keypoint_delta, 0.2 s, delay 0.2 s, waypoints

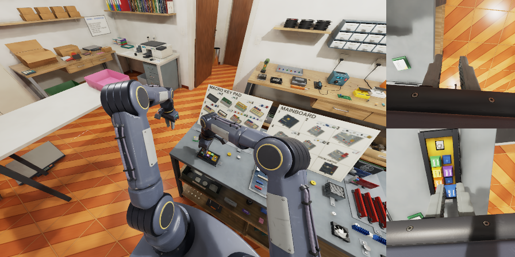R 75 611 424, 0 100 -1, -51 -1 -86, 17. L -138 559 565, 0 100 0, -86 0 52, 25. Base. Camera 695, 0 72 70, 100 0 0

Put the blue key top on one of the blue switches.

R498525502492499487509499515 L501500500499500500498499499 B501499500
